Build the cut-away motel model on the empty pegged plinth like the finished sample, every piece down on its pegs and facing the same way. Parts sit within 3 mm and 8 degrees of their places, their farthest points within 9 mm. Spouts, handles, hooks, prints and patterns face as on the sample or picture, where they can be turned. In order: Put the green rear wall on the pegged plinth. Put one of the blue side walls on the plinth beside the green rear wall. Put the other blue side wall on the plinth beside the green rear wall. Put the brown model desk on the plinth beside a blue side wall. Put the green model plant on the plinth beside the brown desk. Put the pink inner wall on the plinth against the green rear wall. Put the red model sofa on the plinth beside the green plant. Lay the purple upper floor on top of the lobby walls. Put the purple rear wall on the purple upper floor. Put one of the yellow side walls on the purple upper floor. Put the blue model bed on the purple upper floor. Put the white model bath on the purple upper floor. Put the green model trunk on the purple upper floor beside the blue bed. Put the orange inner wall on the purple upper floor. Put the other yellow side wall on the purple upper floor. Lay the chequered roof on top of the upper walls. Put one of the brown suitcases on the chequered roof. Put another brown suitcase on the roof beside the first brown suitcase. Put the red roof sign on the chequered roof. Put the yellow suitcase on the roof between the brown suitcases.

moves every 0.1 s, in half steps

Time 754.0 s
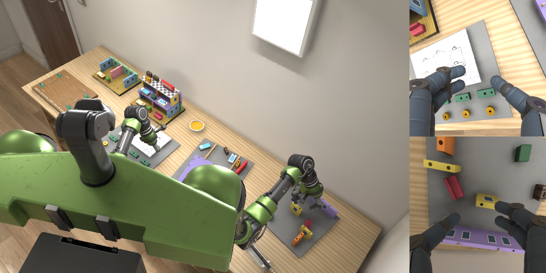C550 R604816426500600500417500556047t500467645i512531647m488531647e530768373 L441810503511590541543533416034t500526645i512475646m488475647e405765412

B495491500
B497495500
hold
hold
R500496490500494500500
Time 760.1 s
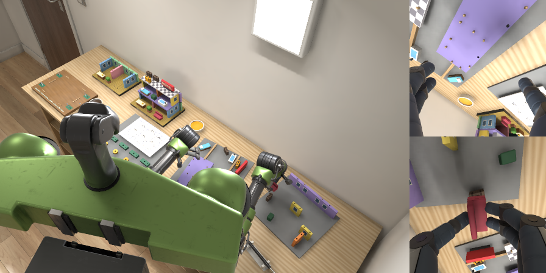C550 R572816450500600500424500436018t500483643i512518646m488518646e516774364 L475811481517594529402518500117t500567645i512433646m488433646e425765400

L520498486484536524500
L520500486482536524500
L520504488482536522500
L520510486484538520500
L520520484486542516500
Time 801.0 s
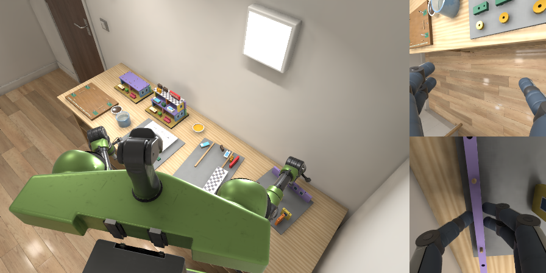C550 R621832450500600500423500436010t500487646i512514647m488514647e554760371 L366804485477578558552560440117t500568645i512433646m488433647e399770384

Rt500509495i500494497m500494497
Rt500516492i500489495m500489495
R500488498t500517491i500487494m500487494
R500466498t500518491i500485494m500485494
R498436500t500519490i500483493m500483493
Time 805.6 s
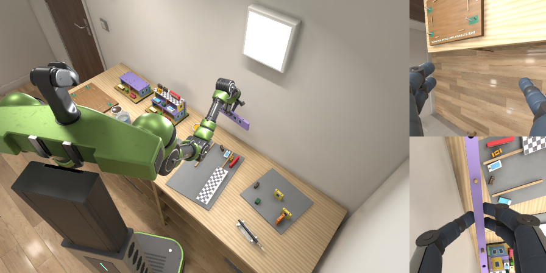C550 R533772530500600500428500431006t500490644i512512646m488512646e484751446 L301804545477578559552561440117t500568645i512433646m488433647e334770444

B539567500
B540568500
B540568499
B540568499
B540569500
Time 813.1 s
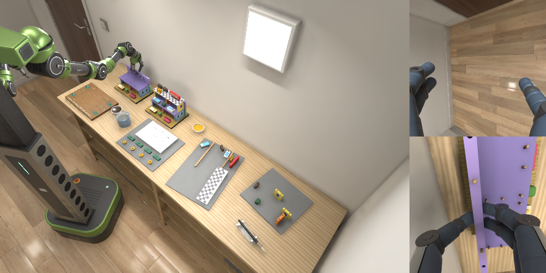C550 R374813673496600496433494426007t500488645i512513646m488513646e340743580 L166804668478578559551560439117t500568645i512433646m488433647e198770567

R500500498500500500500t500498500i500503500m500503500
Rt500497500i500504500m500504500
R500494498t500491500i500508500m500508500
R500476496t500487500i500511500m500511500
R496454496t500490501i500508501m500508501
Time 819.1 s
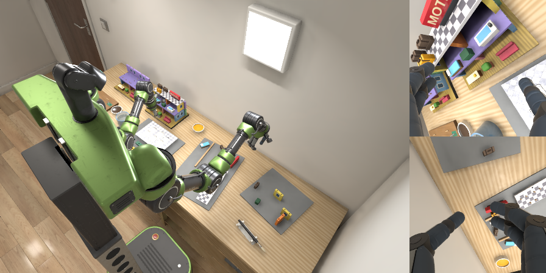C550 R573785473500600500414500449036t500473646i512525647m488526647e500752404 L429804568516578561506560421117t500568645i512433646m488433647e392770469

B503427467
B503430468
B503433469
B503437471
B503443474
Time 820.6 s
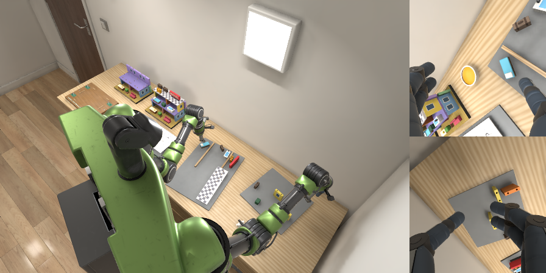C550 R623785402500600500407500464036t500473646i512525647m488526647e542752342 L498804521526578557493560421117t500568645i512433646m488433647e449770427

hold
hold
hold
hold
hold
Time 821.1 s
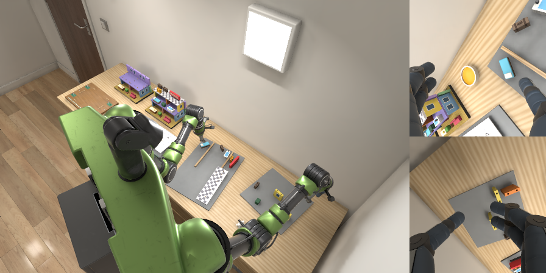C550 R624785401500600500407500464036t500473646i512525647m488526647e542752342 L499804520526578557492560421117t500568645i512433646m488433647e449770426

R486498514500494500500
R472498532500488500500
R452502556500480500500
R438510574500476500500
R428524588500472500500
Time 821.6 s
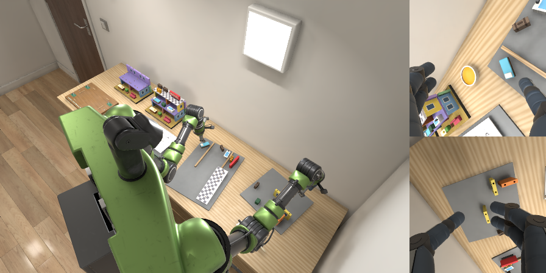C550 R616786411500600500411500454036t500473646i512525647m488526647e540752345 L499804520526578557493560421117t500568645i512433646m488433647e449770426

R424542592500470500500
R428564586502472500500
R434584574502476500500
R448604558502482500500
R460616542502486500500
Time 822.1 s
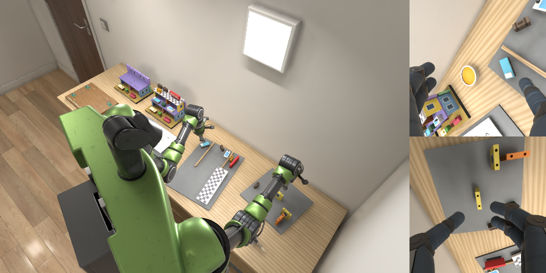C550 R602802429500600500421500439036t500473646i512525647m488526647e534752350 L498804521526578557493560421117t500568645i512433646m488433647e449770426

R474618526502490500500
R484612514
R492592506
R496570500500498498500
R498540498
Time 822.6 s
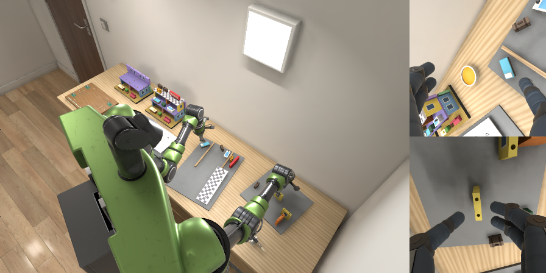C550 R600823432500600500423500436036t500473646i512525647m488526647e534750353 L499804521526578557492560421117t500568645i512433646m488433647e449770426

hold
R498502496502500500500
hold
hold
hold
hold
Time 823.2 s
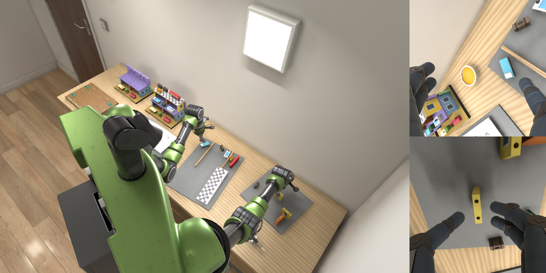C550 R600825432500600500423500436036t500473646i512526647m488526647e534749353 L498804521526578557492560421117t500568645i512433646m488433647e449770426

hold
hold
R500498496
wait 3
R498508496t500504500i500496500m500496500
R498518496t500505500i500495500m500495500
R498530496t500505500i500495500m500495500
R500534496t500505500i500495500m500495500
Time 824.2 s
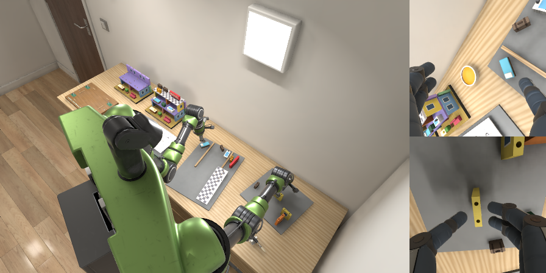C550 R600827432500600500423500436028t500477645i512522647m488522647e534748354 L498804521526578557493560421117t500568645i512433646m488433647e449770426

R500530496t500505500i500495500m500495500
R500520496t500505500i500495500m500495500
R498510496t500505500i500495500m500495500
Rt500505500i500495500m500495500
Rt500505500i500495500m500495500
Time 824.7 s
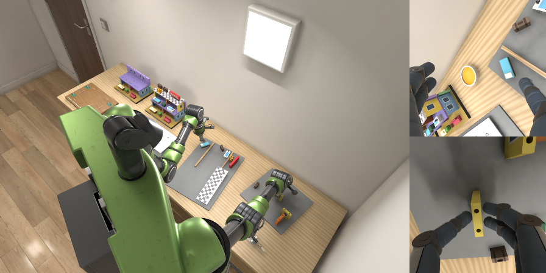C550 R600832431500600500423500436013t500485646i512514647m488514647e536746356 L499804521526578557493560421117t500568645i512433646m488433647e449770426

Rt500501500i500499500m500499500
Rt500508497i500494498m500494498
Rt500517491i500487494m500487494
R500488496t500522488i500483492m500483492 L500498496502502502500t500491500i500509500m500508500
R500466496t500519490 L498496496504508506500t500488500i500513500m500512500
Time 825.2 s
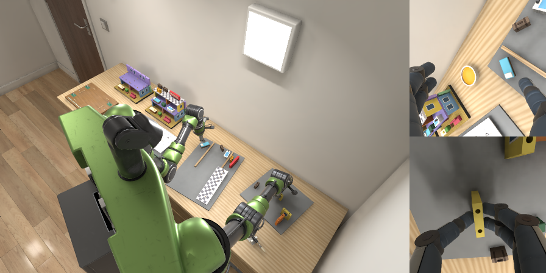C550 R600832432500600500423500436006t500489644i512512646m488512646e536746356 L498804521526578557492561421113t500566645i512435646m488435647e449770426

R500438494500502500500t500520490i500482492m500482492 L498496496506514512500t500488500i500512500m500511500
R500408492502506498500t500521489i500481491m500480491 L496496496510522516500t500488500i500513500m500511500
R502392486502516498500i500480491 L498498498512528520500t500488500i500513500m500512500
R504390480504528496500 L498498498514534524500t500488500i500513500m500512500
R508404476504538496500 L498498498514536526500t500488500i500512500m500512500
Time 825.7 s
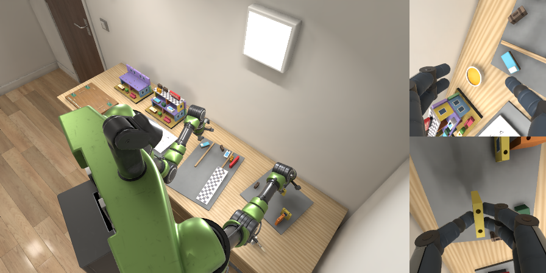C550 R600814430502600501419502442006t500489644i512512646m488512646e532753351 L498804521527577558473564428074t500546646i512456646m488454647e450770426

R510428474506544494500 L498498498512536526500t500488500i500512500m500512500
R512452474506546494500 L498498498510536526500t500488500i500512500m500512500
R512472472508546494500 L500498500508536528500t500488500i500512500m500512500
R514484474508546496500 L500496500508538528500t500496500i500501500m500504500
R512492472508546496500 L498496500506536528500t500491498i500506499m500507499
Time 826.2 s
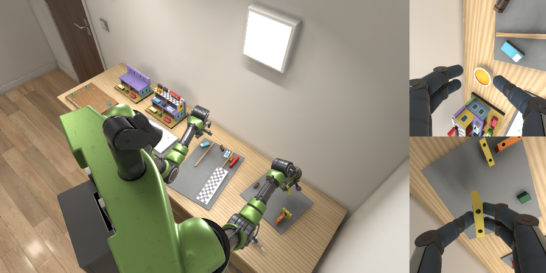C550 R603804425507600505404508471006t500489644i512512646m488512646e530755348 L498804521527578556443560444042t500530646i512472646m488470647e452770426

R512496472508546496500 L498496498504536528500t500496500i500503500m500504500
R510498472510546496500 L498496498502536530500t500492498i500506499m500507499
R512498472510548496500 L500496500500536530500t500482494i500515496m500515496
R512498474510548496500 L500496500498536528500t500497500i500502500m500503500
R512498472510546498500 L500498500494536528500t500506502i500497501m500498501
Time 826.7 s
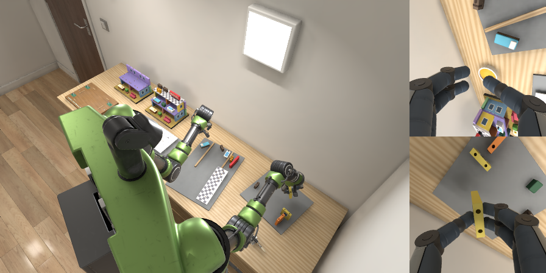C550 R606804420512599509401511506006t500489644i512512646m488512646e529756347 L498804521525583550419546464016t500515642i512482644m488482645e454769427

R512500474512546498500 L500496500492536528500m500494502
R512500472512546498500t500520490 L500496500492536528500
R512500472512546498500 L498496500490536528500i500499501
R510498472512546500500 L498496500488536528500
R510498472514546500500 L498496500486536526500
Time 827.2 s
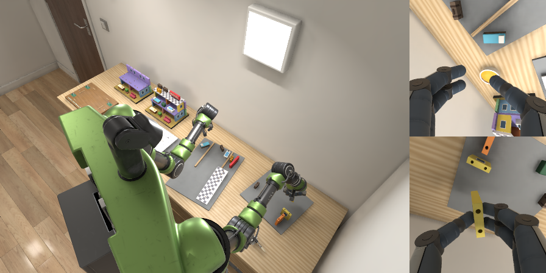C550 R609804415517598513409510540006t500489644i512512646m488512646e529757347 L498804522519590538405526485032t500525645i512475647m488476646e458766431

R510498472514546500500 L500498500486536524500
R512498472514544500500 L500496500488538524500
R512498472514544500500 L500498500490540522500
R510498472514544502500 L500496500492542520500
R510498472516546502500 L500498500492542518500
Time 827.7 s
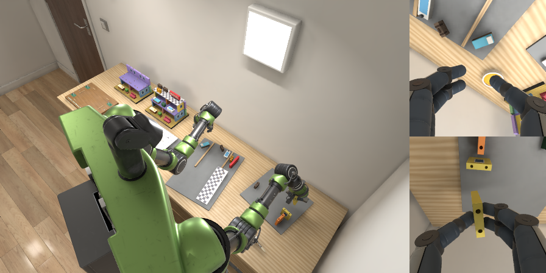C550 R611804410522596517427504568006t500489644i512512646m488512646e530757346 L498804522512596526401509512032t500525645i512476647m488476646e461764435

R510498472516546502500 L500496500492542516500
R510498472518544502500 L498496500494542514500
R510498472518544502500 L498496500494544514500
R510500472518544502500 L498498498494544512500
R510500474518544504500 L498498498494544512500
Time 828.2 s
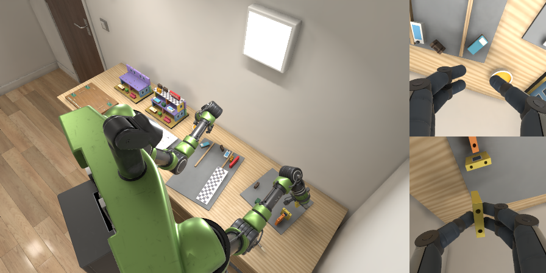C550 R613804405526594521450494587006t500489644i512512646m488512646e532757344 L497804522508598518408500539032t500525645i512476647m488476646e461763435

R512498472518544504500 L498498498492544512500
R512498472518542504500 L498498500492544512500
R510498472520542504500 L500502500492544510500
R510500472520542504500 L500508500492546508500
R510498472520542506500t500519490i500480490m500480490 L500518500492546508500
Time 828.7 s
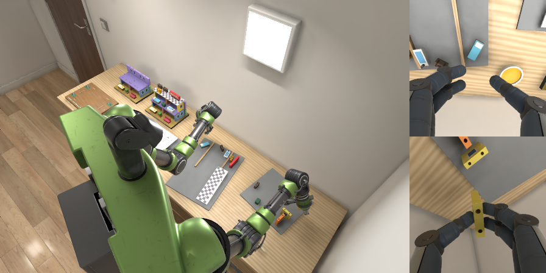C550 R616804400532591525483479596006t500489644i512512646m488512646e534757342 L497805523504600509428497569032t500525645i512476647m488476646e460764434

R510498472520542506500 L498528500492546508500
R510498472522542506500 L498552500492544508500
R510500474522542506500 L498580500492540506500
R508500474522540506500 L498602500492534504500
R510498476520538506500t500521490i500480490m500480490 L498610500494524502500
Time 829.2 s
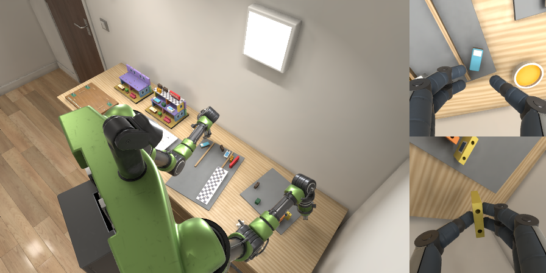C550 R619804394536589529514464592006t500489644i512511646m488511646e536758338 L497817523500600502453499588032t500525645i512476647m488476646e459765433

R508498478518532506500 L498600498
R506498482516526506500 L498580498500506500500
R502500486510518504500 L500554496
hold
L500508496
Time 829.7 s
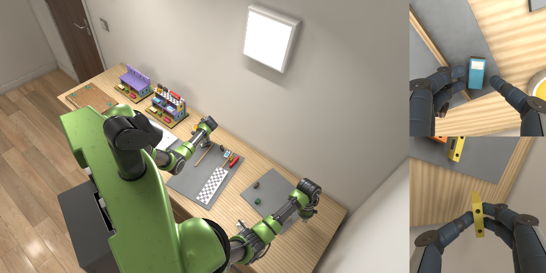C550 R620804391539587531531456584006t500489644i512511646m488511646e537759336 L497834523499600500458500591032t500525645i512476647m488476646e459764434

hold
L498498498
R500498498
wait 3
L502496496
hold
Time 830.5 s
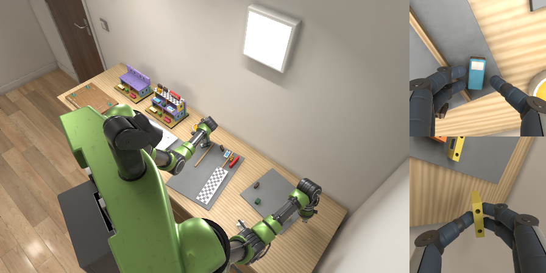C550 R620804391539587530531456584006t500489644i512511646m488511646e537759336 L497834523500600500458500591032t500525645i512476647m488476646e459764434

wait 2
L498498498
hold
L498500498
Rt500520490 L498506496
L498516496
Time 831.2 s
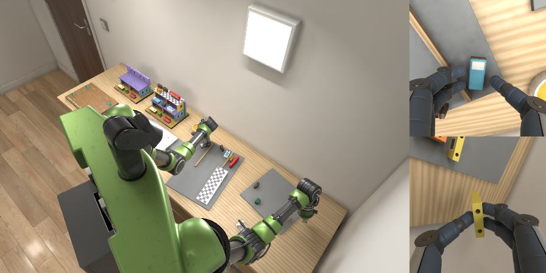C550 R620804391539587531531456584006t500489644i512511646m488511646e537759336 L497835523500600500458500591032t500525645i512476647m488476646e459764434

L498528496
L498536496
L498532498
L498522498
L498510498
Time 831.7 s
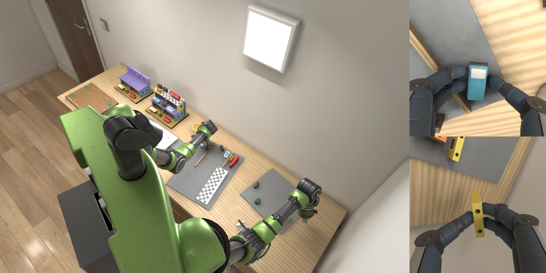C550 R620804391539587530531456584006t500489644i512511646m488511646e537759336 L497841523500600500458500591032t500525645i512476647m488476646e460763435

hold
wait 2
Lt500496500i500505500m500505500
hold
Lt500496500i500506500
Lt500496500i500504500m500504500
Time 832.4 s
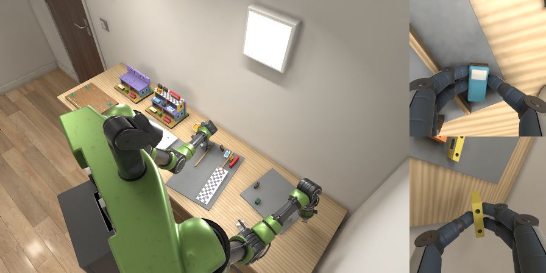C550 R620804391539587530531456584006t500489644i512511646m488511646e537759336 L497841523500600500458500591025t500522645i512480647m488480647e460763435

Lt500500501i500501500m500501500
Lt500489496i500509497m500508497
Lt500479490i500517493m500516493
Lt500476489i500519492m500518493
R498488496504500496500 L500486498t500479491i500518493
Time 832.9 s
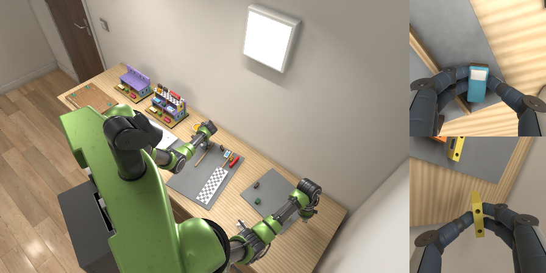C550 R620804391539587530531456584006t500489644i512511646m488511646e537759336 L497841523500600500458500591020t500519644i512482647m488482646e460763435

R498468496508500492500 L498466498i500519492m500519493
R498442494514502484500 L498436498
R498418494520504478500 L498408496502496500500
R498404492528508476500 L500384496502492498500
R498398492534514476500 L504370494504484498500
